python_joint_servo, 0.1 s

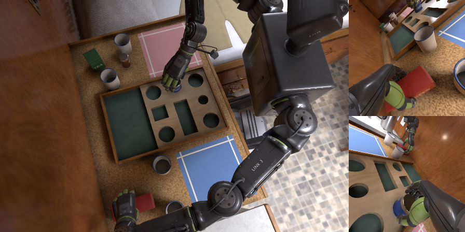R joints 102 48 -109 136 51 -45 56, 377 -51 68, 10 9 -99, 64 76 14, 66, tips 15 9 125, 21 87 126, 4 91 126, -13 87 122, -28 89 109. L joints 91 42 -102 30 132 -86 -93, 575 419 43, -1 10 -99, -22 97 10, 55, tips 15 -11 125, 21 -81 126, 4 -81 125, -12 -80 122, -27 -80 109. Torso joints 374. Base. Camera 428 395 969, -3 -32 -95, -100 9 0
right.servo_j([1.787, 0.836, -1.909, 2.370, 0.890, -0.792, 0.972])
right.gripper.move(0.066)
right.move_thumb(0.015, 0.009, 0.125)
right.move_index(0.021, 0.087, 0.126)
right.move_middle(0.004, 0.091, 0.126)
right.move_ring(-0.013, 0.087, 0.122)
right.move_little(-0.028, 0.089, 0.109)
left.servo_j([1.588, 0.739, -1.780, 0.519, 2.296, -1.494, -1.631])
left.gripper.move(0.055)
left.move_thumb(0.015, -0.011, 0.125)
left.move_index(0.021, -0.081, 0.126)
left.move_middle(0.004, -0.081, 0.125)
left.move_ring(-0.012, -0.080, 0.122)
left.move_little(-0.027, -0.080, 0.109)
torso.move(0.374)
base.move(0.000, 0.000, 0.000)

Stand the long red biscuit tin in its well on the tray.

right.servo_j([1.787, 0.836, -1.909, 2.370, 0.889, -0.793, 0.973])
right.move_thumb(0.016, 0.005, 0.124)
right.move_middle(0.004, 0.087, 0.126)
right.move_ring(-0.013, 0.088, 0.121)
right.move_little(-0.027, 0.089, 0.110)
left.servo_j([1.590, 0.744, -1.781, 0.530, 2.294, -1.491, -1.627])
left.gripper.move(0.053)
left.move_thumb(0.015, -0.010, 0.125)
left.move_index(0.021, -0.076, 0.126)
left.move_middle(0.004, -0.082, 0.125)
left.move_ring(-0.012, -0.080, 0.121)
left.move_little(-0.027, -0.076, 0.109)
